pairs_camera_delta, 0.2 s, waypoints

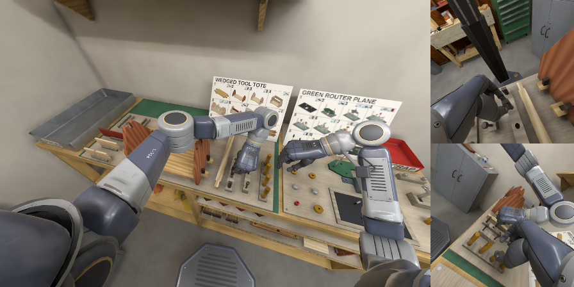R 252 88 521, -17 62 76, -97 -26 -1, 11, tips 15 29 124, 15 66 125, 7 43 74, -10 40 66, -21 39 59. L 82 104 600, -26 52 81, 20 -80 57, 0, tips 15 -36 124, 16 -57 125, 7 -44 64, -10 -41 57, -21 -40 52. Base. Head 9 49. Camera 624, 0 -66 -75

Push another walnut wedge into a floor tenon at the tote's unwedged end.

R: position x=+0 y=+0 z=+0 grip=+1 thumb thumb_x=+0 thumb_y=+0 thumb_z=+0 index index_x=-1 index_y=+0 index_z=+0 middle middle_x=+0 middle_y=+0 middle_z=+0 little little_x=+0 little_y=+0 little_z=+0 | L: position x=+0 y=-10 z=-11 rotation rx=-0.1 ry=-0.1 rz=+0.1 thumb thumb_x=+1 thumb_y=-6 thumb_z=-2 index index_x=+1 index_y=+7 index_z=-3 middle middle_x=+0 middle_y=-1 middle_z=-1 ring ring_x=-1 ring_y=-1 ring_z=-1 little little_x=+0 little_y=+0 little_z=+0 | base forward=+0 left=+0 turn_left=+0.0
